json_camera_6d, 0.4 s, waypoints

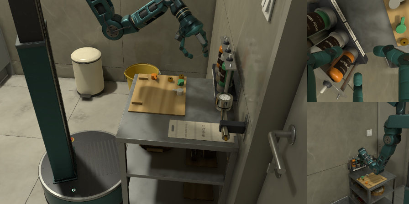R 192 -207 1245, 42 76 49, -38 -35 86, 65, tips 0 -41 152, 35 20 152, -35 20 152. Base. Camera 773, 1 -80 -60
{"arm": {"position": [0.192, -0.207, 1.245], "rotation": [-0.826, 0.545, -0.142, -0.377, -0.347, 0.859], "gripper": 0.065, "thumb": [0.000, -0.041, 0.152], "index": [0.035, 0.020, 0.152], "middle": [-0.035, 0.020, 0.152]}, "base": [0.000, 0.000, 0.000]}

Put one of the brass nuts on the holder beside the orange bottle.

{"arm": {"position": [0.130, -0.162, 1.385], "rotation": [-0.876, 0.342, -0.339, -0.475, -0.495, 0.728], "gripper": 0.065, "thumb": [0.000, -0.041, 0.152], "index": [0.035, 0.020, 0.152], "middle": [-0.036, 0.021, 0.152]}, "base": [0.000, 0.000, 0.000]}
